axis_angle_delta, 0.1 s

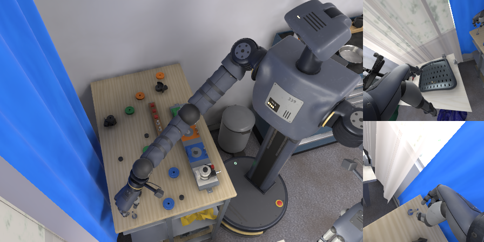R 728 -159 88, 0 0 -100, 99 10 0, 11, tips 15 28 124, 15 65 125, 6 43 74, -10 40 66, -22 39 60. L 379 360 400, 0 0 -100, -100 0 0, 96, tips 15 12 123, 21 -106 124, 4 -106 125, -13 -107 122, -28 -104 102. Base. Camera 809 235 1199, -38 -43 -82, -75 66 0

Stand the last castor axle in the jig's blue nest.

right position: -0.1 -0.1 -0.7; gripper: 1.1; thumb: 0.0 0.0 0.0; index: 0.0 0.0 0.0; middle: 0.0 0.0 0.0; ring: 0.0 0.0 0.0; little: 0.0 0.0 0.0
left position: 0.0 0.0 0.0
base: 0.0 0.0 0.0
